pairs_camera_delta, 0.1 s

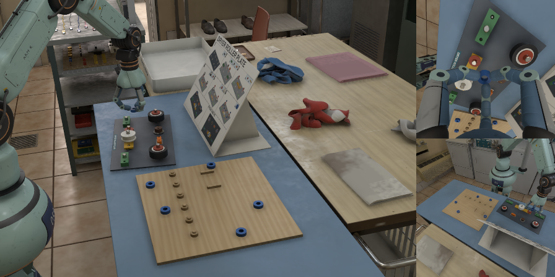R -247 -98 1776, 4 88 47, 99 -9 8, 20, tips 0 -19 133, 15 8 133, -15 9 133. Base. Camera 1685, -4 -88 -47

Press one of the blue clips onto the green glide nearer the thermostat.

position x=-26 y=-7 z=+40 rotation rx=-0.1 ry=-0.3 rz=-0.2 grip=-14 thumb thumb_x=+0 thumb_y=+9 thumb_z=-5 index index_x=-11 index_y=-6 index_z=-7 middle middle_x=+11 middle_y=-7 middle_z=-8 | base forward=+0 left=+0 turn_left=+0.0
